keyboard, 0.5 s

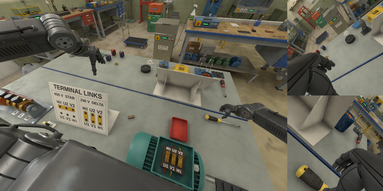R 529 574 319, -2 100 -5, 32 6 95, 44, tips 13 11 104, 18 68 105, 3 68 105, -10 68 102, -24 69 92. L -220 273 412, 0 100 0, -12 0 -99, 81, tips 13 10 103, 18 -89 104, 3 -90 105, -11 -90 102, -24 -88 86. Base. Camera 677, 0 77 64, 100 0 0

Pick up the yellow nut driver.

R> f9
